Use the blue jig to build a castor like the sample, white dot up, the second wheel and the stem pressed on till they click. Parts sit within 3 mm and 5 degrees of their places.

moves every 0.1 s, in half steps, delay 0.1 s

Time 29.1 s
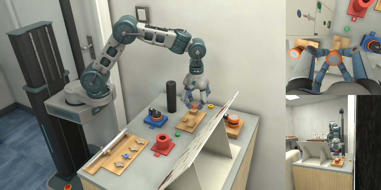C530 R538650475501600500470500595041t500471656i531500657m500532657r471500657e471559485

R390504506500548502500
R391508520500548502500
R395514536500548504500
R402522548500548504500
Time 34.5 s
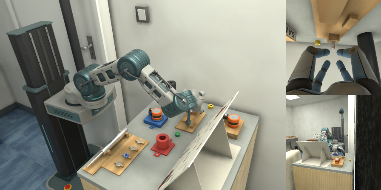C530 R546662498528553580446440559037t500472658i528500657m500528658r473500657e481587455

R500512502500500498500
R502526504
R503532506500498498500
R503528506t500506500i495500500m500494500r506500500
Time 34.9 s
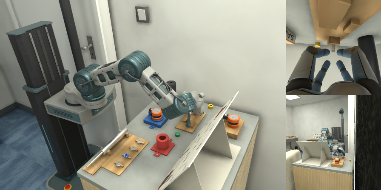C530 R546666499528553580445440558037t500472658i528500657m500528658r473500657e482590455

R500518504t500512500i489500500m500488500r512500500
R500508502t500513500i489500500m500487500r512500500
Rt500502499i497500499m500497499r503500499
Rt500509495i486500493m500487493r513500493
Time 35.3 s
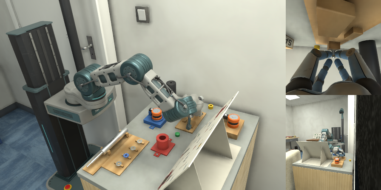C530 R547668500528553580445440558015t500482658i519500658m500516658r483500657e483591455

Rt500520487i470500480m500472480r528500480
Rt500529480i459500468m500461468r539500468
Rm500466471r533500472
Rt500526482m500467472r532500473
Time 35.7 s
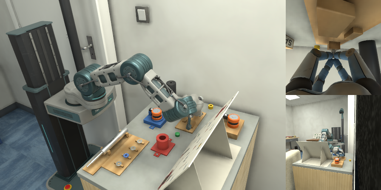C530 R547668500528553580445440558005t500485655i516500655m500509653r491500652e483591455

Rt500525483
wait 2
R500484500
R498464496498500500500
R493438493492498497500
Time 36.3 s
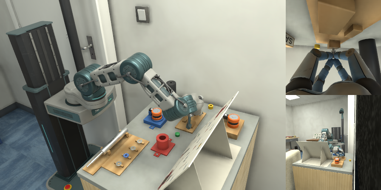C530 R546665499528554580445441559005t500485655i515500655m500509653r491500652e482588455

R489420485483494494500
R475420472471490489500
R462430457462486486500
R447444449456482484500
